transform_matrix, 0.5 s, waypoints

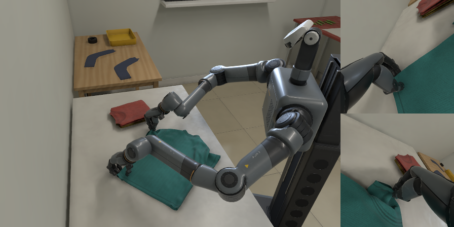R 655 -37 815, 0 -1 -100, 95 -32 0, 0, tips 16 39 125, 24 49 125, 6 50 126, -13 47 121. L 709 261 798, 1 0 -100, -94 33 -1, 27, tips 17 -25 124, 25 -68 125, 6 -68 125, -15 -69 121. Base. Camera 368 1000 1671, 15 -80 -58, -98 -20 2
right matrix: 0.321 0.947 -0.001 0.655 0.947 -0.321 -0.011 -0.037 -0.011 0.002 -1.000 0.815; gripper: 0.000; thumb: 0.016 0.039 0.125; index: 0.024 0.049 0.125; middle: 0.006 0.050 0.126; ring: -0.013 0.047 0.121
left matrix: -0.330 -0.944 0.007 0.709 -0.944 0.330 -0.001 0.261 -0.001 -0.007 -1.000 0.798; gripper: 0.027; thumb: 0.017 -0.025 0.124; index: 0.025 -0.068 0.125; middle: 0.006 -0.068 0.125; ring: -0.015 -0.069 0.121
base: 0.000 0.000 0.000

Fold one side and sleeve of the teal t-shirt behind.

right matrix: 0.321 0.947 -0.002 0.655 0.947 -0.321 -0.011 -0.037 -0.011 0.002 -1.000 0.815; thumb: 0.020 0.063 0.115; index: 0.023 0.038 0.120; middle: 0.006 0.041 0.121; ring: -0.013 0.048 0.121
left matrix: -0.330 -0.944 0.008 0.704 -0.944 0.330 -0.002 0.262 -0.001 -0.008 -1.000 0.797; gripper: 0.006; thumb: 0.017 -0.034 0.124; index: 0.024 -0.055 0.124; middle: 0.006 -0.055 0.124; ring: -0.014 -0.059 0.121
